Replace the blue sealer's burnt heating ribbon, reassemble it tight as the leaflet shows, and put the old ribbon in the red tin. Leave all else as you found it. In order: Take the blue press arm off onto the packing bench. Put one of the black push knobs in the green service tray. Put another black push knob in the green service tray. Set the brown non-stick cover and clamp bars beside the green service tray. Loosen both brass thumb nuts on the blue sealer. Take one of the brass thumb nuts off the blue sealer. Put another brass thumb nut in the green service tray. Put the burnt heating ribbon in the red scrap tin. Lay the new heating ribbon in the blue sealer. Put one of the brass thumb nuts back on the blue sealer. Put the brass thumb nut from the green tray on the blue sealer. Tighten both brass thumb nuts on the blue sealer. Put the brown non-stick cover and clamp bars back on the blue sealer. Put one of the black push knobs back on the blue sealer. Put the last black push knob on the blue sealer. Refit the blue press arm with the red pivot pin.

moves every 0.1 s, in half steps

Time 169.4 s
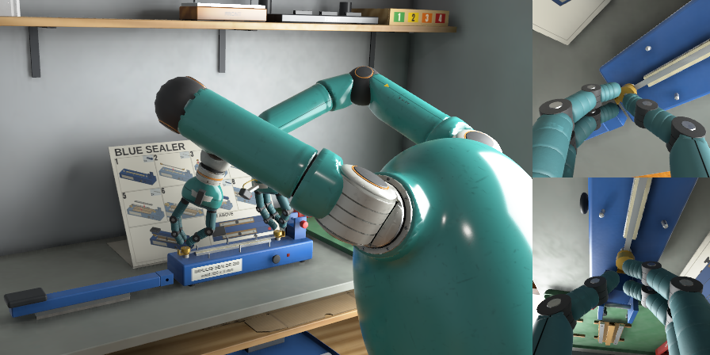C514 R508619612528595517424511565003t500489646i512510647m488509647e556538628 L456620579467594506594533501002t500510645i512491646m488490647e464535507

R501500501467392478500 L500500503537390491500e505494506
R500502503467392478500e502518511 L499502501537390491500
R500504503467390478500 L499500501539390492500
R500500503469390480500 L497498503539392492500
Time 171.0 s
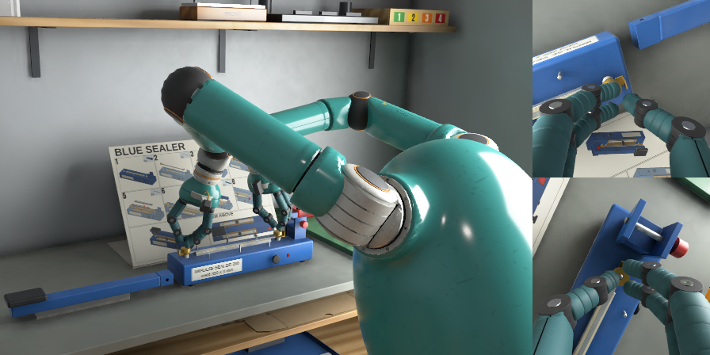C514 R506620612528594517590479463003t500489646i512510647m488509647e556554635 L454620579468594506410472466002t500510645i512491646m488490647e467531508

R500500497470398481500 L501500499536398492500
R501510499481436488500e499508501 L503510497522436494500
R499514499 L501516499
R499512499501502501500 L500514500499504501500
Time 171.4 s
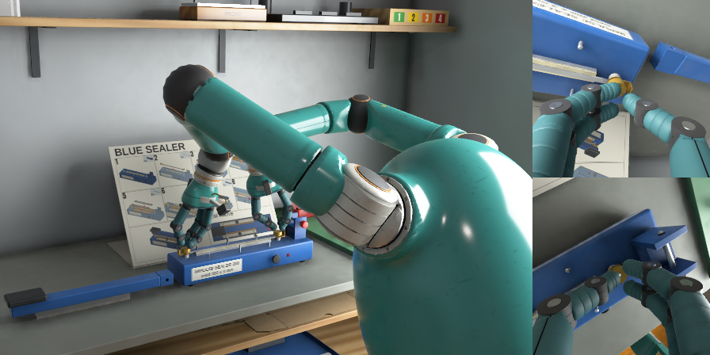C514 R506621612528595517594470513001t500491645i512510647m488509647e555556635 L455621579468594507437484424001t500510645i512492645m488490647e467531509

R500510500505518503500 L497510500493518501500i500498501
R501510501512548508500 L496510498481548503500i500497502e498506504
R503510503523580514500t500496502 L496510498471578507500i500496503e499504501
R504508504529600517500 L496510498465598509500i500495503e496506498
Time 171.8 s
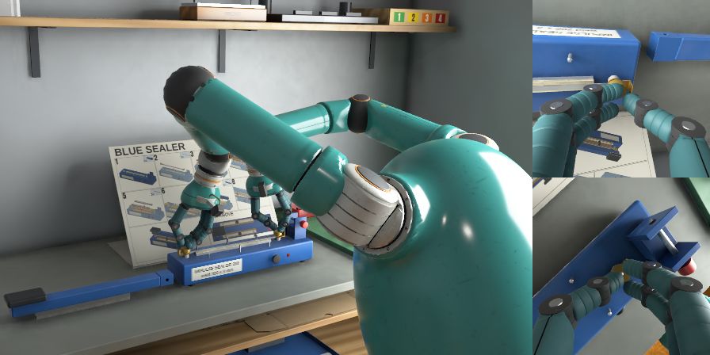C514 R506622612527595516595476478000t500494643i512510647m488509647e555555635 L455622579468594507416475451001t500510645i512494644m488490647e467531509

R504508507531608520500t500494503 L497508500463608509500i500494504e496506498
R504506507533610519500t500493504 L496508501460610509500i500493504
R504504507533612519500t500493503e500488497 L497508500460610509500
R502504506533612522500t500497501e503482497 L497508500460610509500i500493503
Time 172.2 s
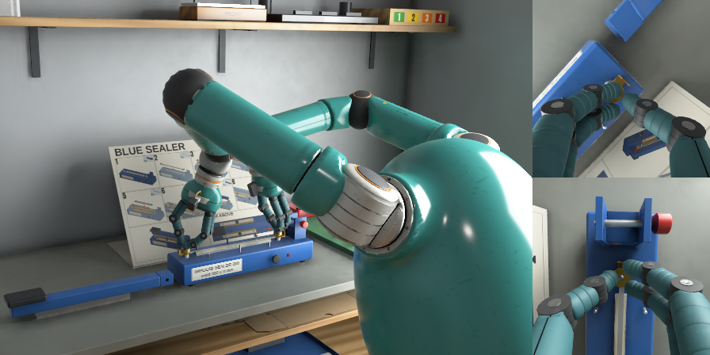C514 R507621612528595516550500414006t500487647i512510647m488512647e556552635 L455622580467594507412467533001t500510645i512492646m488492646e466533509

R501506504533612522500t500501499 L496506498460612509500
R501506504534612520500t500503499m500496500e502486496 L496506496460612509500m500497501
R501508507534614520500m500495499 L495506494460610509500
R502510506534612520500m500493499e500484494 L492506494460610509500i500495502m500494502
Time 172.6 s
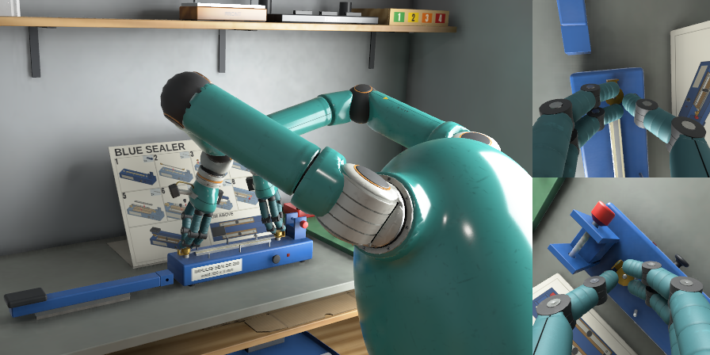C514 R507621612527595516470524408005t500489646i512510647m488514648e556549634 L455622580467594507469482593001t500510645i512489648m488495644e465534509

R505510506533612519500m500492498e499482493 L497506497460610509500
R507506505533612519500m500491498e499482493 L500506497461610510500i500502499m500490505
R507504505533612519500e499484493 L502508496460610509500i500504498m500487506e499502499
R507504505534612520500m500490497e499482493 L500508494460612509500m500486506e497500500
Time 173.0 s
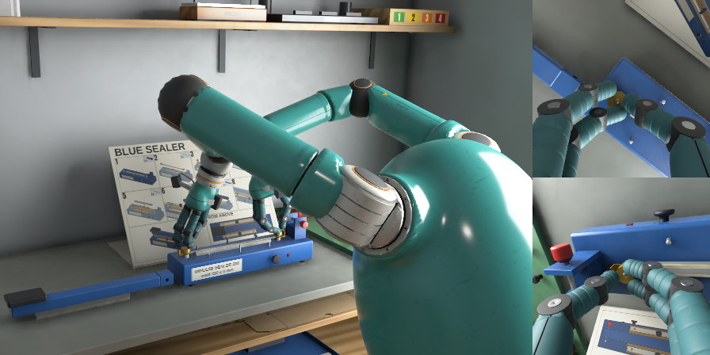C514 R507622611527595516411531467005t500490646i512510647m488514648e556545632 L456622580468594507548510587000t500510645i512488648m488498643e465535509

R507504505534614520500m500489496e499480490 L499508496460612509500m500484507e497504497
R505504506533614519500i500498499m500488495e498482489 L496506496460612509500m500483507e498506494
R505504506534614518500m500487495e498482489 L496506496460610509500m500483507
R505504506534614518500m500487495e497482487 L496506496460610509500m500493503
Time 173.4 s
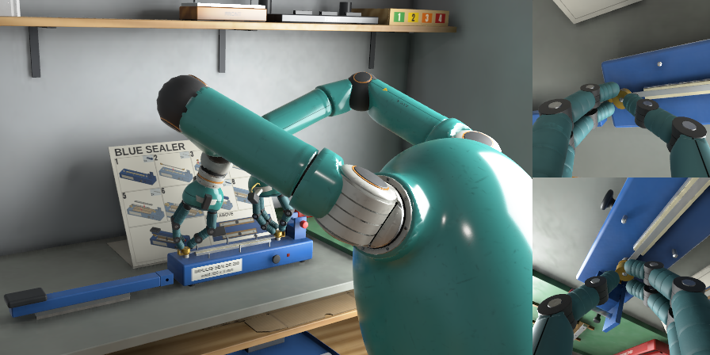C514 R507622611527595516415516550003t500490646i512512647m488508646e555541629 L456622580468594507593530520007t500510645i512490647m488483650e465535508

R505506503533612519500i500496499m500495498e497482487 L496506493460612509500t500500501m500505498
R504506502533612519500i500494499m500504502 L493506493461612510500m500509496
R501506499533612519500i500493498m500507502e495480483 L493508493461610510500m500508497e496504493
R500504500533612519500m500506502 L490510495460610509500t500501501e499504501
